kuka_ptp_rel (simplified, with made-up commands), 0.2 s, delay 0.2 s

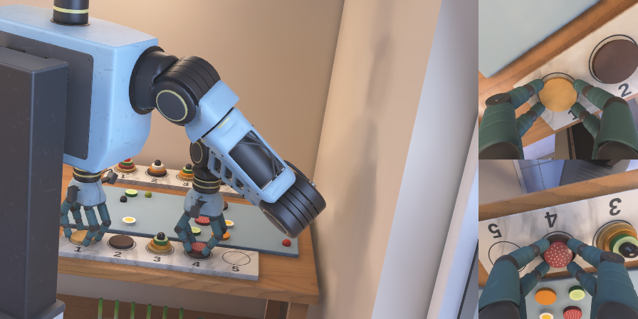R joints 20 49 -56 124 42 -91 -44, 319 -170 38, 0 0 -100, -26 96 0, 22, tips 19 -19 131, 19 20 131, -19 20 131, -19 -20 131. L joints 64 28 -116 129 -133 78 14, 207 59 29, 0 0 -100, -13 -99 0, 37, tips 19 27 131, 19 -27 131, -19 -27 131, -19 27 131. Torso joints 825. Base. Camera -997 -836 804, 85 39 -35, 45 -88 13

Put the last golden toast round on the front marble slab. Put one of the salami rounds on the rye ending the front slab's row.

R: GRIP(19.5)
L: GRIP(34.4)
L: SET_index({index_x 0.0, index_y -1.9, index_z 0.6})
L: SET_middle({middle_x 0.0, middle_y -1.1, middle_z 1.0})
L: SET_ring({ring_x 0.0, ring_y 1.3, ring_z -0.2})
